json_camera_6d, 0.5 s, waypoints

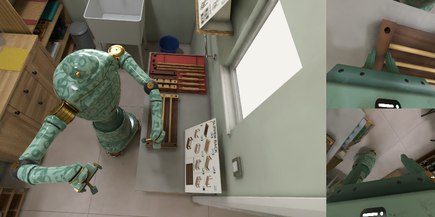R -354 347 915, -3 43 90, -51 77 -38, 110. L -40 242 1259, -3 43 90, 5 -90 43, 29. Base. Camera 1297, 3 -43 -90
{"right": {"position": [-0.354, 0.347, 0.915], "rotation": [0.859, 0.474, -0.192, -0.511, 0.769, -0.385], "gripper": 0.110}, "left": {"position": [-0.040, 0.242, 1.259], "rotation": [-0.998, -0.061, -0.009, 0.051, -0.901, 0.431], "gripper": 0.029}, "base": [0.000, 0.000, 0.000]}

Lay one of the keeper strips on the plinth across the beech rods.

{"right": {"position": [-0.353, 0.348, 0.915], "rotation": [0.859, 0.475, -0.192, -0.511, 0.769, -0.384], "gripper": 0.110}, "left": {"position": [-0.040, 0.243, 1.260], "rotation": [-0.998, -0.061, -0.010, 0.051, -0.901, 0.431], "gripper": 0.044}, "base": [0.000, 0.000, 0.000]}
